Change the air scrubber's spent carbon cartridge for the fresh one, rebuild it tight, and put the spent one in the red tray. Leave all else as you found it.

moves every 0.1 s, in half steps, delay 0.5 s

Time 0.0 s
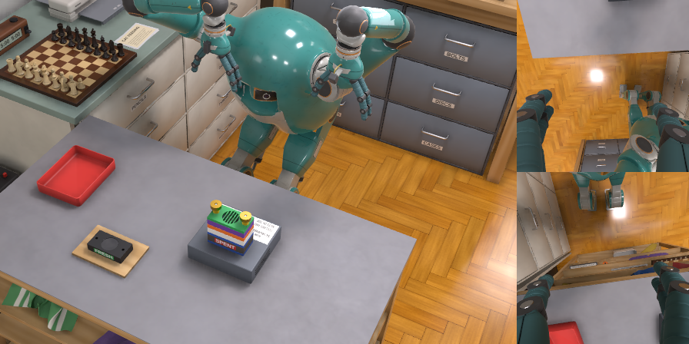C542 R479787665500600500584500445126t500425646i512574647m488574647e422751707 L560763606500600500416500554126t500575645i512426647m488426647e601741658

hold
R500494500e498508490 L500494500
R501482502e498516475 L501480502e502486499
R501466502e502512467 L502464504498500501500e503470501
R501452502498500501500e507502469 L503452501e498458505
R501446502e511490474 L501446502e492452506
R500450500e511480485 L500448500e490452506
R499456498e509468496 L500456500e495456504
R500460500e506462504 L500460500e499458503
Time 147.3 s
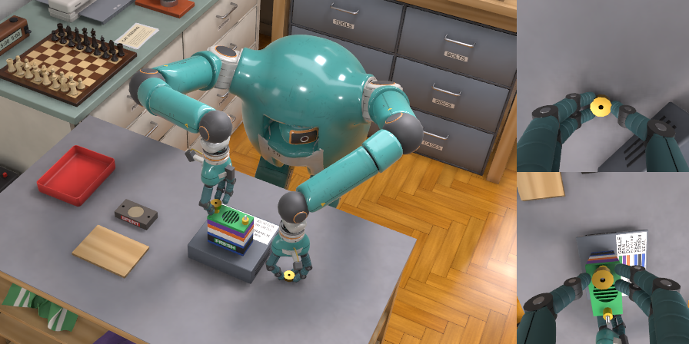C542 R485795546500600500531500595031t500476646i512523647m488523646e440755603 L528833523500600500401500486017t500517645i512482647m488483646e589746556

R500500500500542500500t500511496i500494497m500496498e500490504
R500500500500590500500t500517494i500489495m500491496
R500500500500610500500t500517493i500487495m500489496
R500500500500614500500e500486506
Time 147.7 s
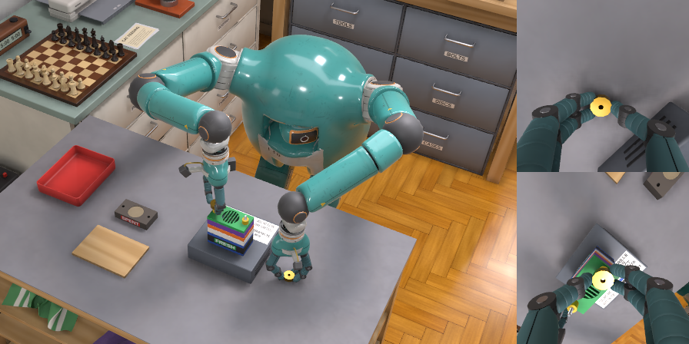C542 R484795546500600500467500594020t500479646i512517647m488516647e439756603 L528833523500600500401500486017t500517645i512482647m488483646e589746556

R501500502500614500500
R501498502500614500500
R501498502500614500500e500486506
R501500502500612500500
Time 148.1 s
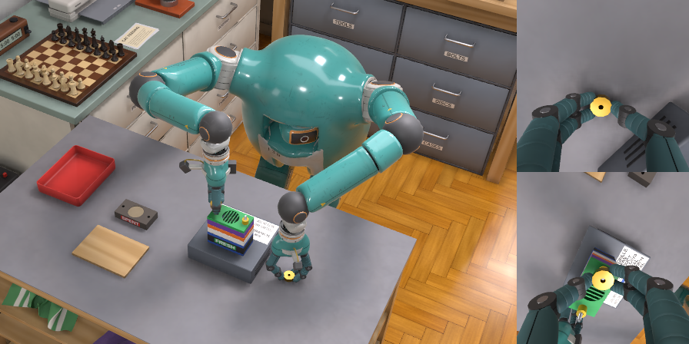C542 R485795546500600500505500600018t500481645i512517646m488515646e440755603 L528833523500600500401500486017t500517645i512482647m488483646e589746556

R501500502500612500500
R501498502500612500500e501484508
R501498502500614500500
R503500501498614501500
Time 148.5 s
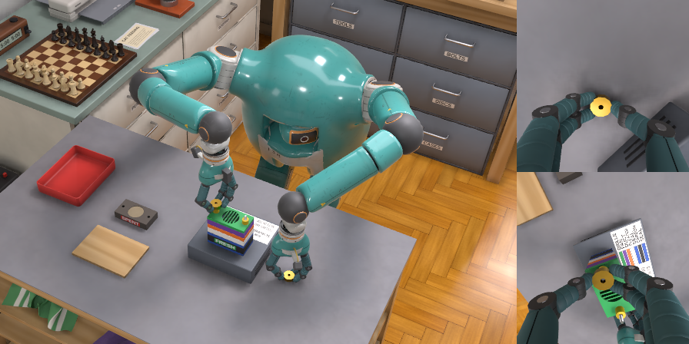C542 R485795546500600500578500563018t500481645i512516646m488515646e440753604 L528833523500600500401500486017t500517645i512482647m488483646e589746556

R503500501500614500500e504484505
R503498501499614498500
R503500501499612498500
R503500501500612500500e504482509
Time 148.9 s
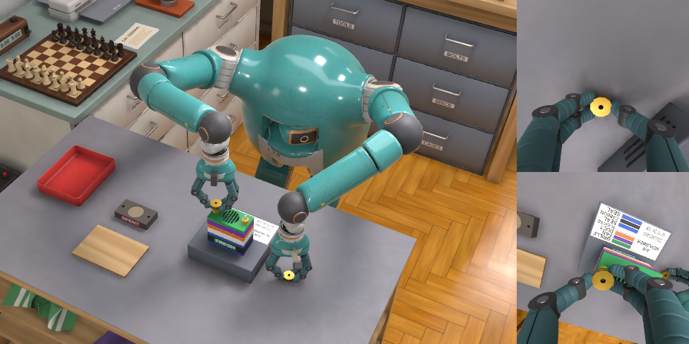C542 R484795546500600500599500485018t500481645i512516646m488515646e440750605 L528833523500600500401500486017t500517645i512482647m488483646e589746556

R502498499500612500500
R502498499500614500500
R502500499500614500500e509482505
R502500499500612500500
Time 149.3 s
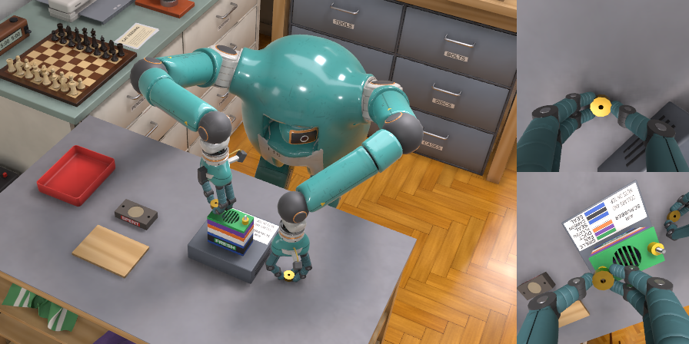C542 R484796546500600500546500411018t500481645i512516646m488515646e441747606 L528833523500600500401500486017t500517645i512482647m488483646e589746556

R502498499498614501500
R502498499498614501500e508480508
R502500499499614498500
R502498499499612498500e508480510
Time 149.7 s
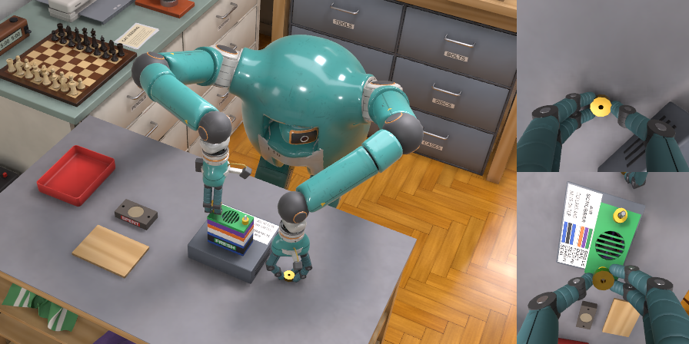C542 R484796546500600500475500403018t500481645i512516646m488515646e442744607 L528833523500600500401500486017t500517645i512482647m488483646e589746556

R502498499500614500500
R502498499500614500500e514478507
R500498500500612500500
R500500500500604500500t500512496i500490496m500492497
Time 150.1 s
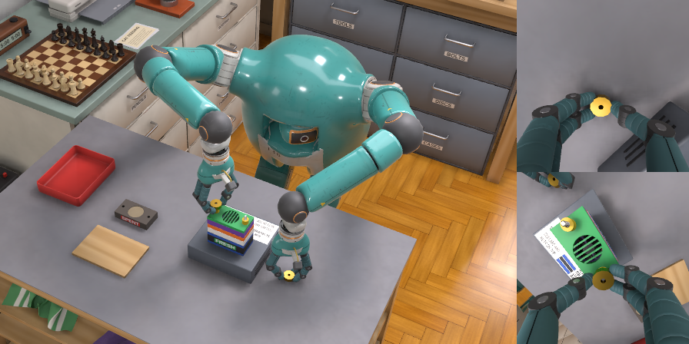C542 R485796546500600500407500463018t500481645i512517646m488515646e444739609 L528833523500600500401500486017t500517645i512482647m488483646e589746556

R500498500500566500500t500504499i500496499m500497499
R500498500500526500500t500499500i500501500m500501500
Rt500498500i500502500m500502500
Rt500497500i500503500m500503500
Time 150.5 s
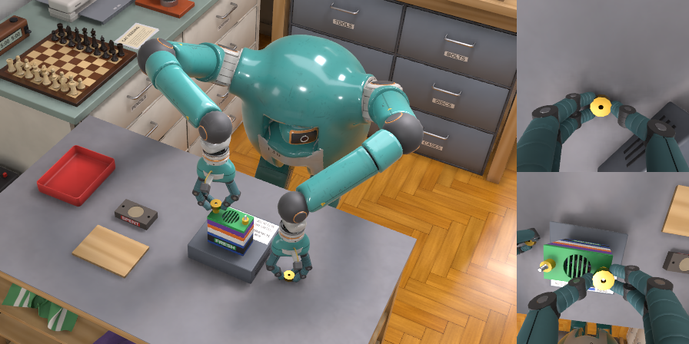C542 R485796546500600500406500535018t500481645i512517646m488515646e446736610 L528833523500600500401500486017t500517645i512482647m488483646e589746556

Rt500497500i500504500m500504500
hold
Ri500503500m500504500
Rm500503500
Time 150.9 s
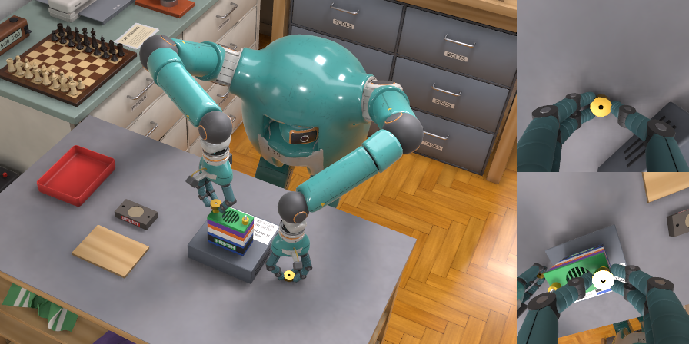C542 R485796546500600500428500569022t500479646i512519647m488517646e447734611 L528833523500600500401500486017t500517645i512482647m488483646e589746556

Rm500503500
Rt500499500
hold
hold
